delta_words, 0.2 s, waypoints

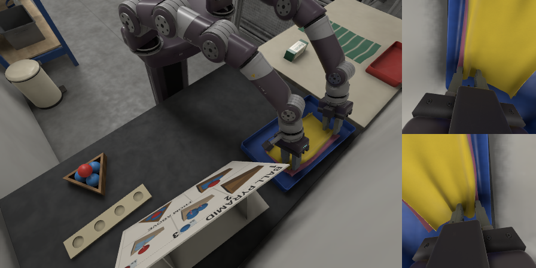R 313 665 295, 26 91 -34, 54 -43 -72, 30. L 501 667 438, 25 91 -34, -55 42 72, 30. Base. Camera 698, 0 85 53, 100 0 0

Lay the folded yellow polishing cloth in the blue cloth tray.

R left 6 up 23 away 9 tipaway 0 close 1 L left 7 up 22 away 9 tipleft 1 B500501500
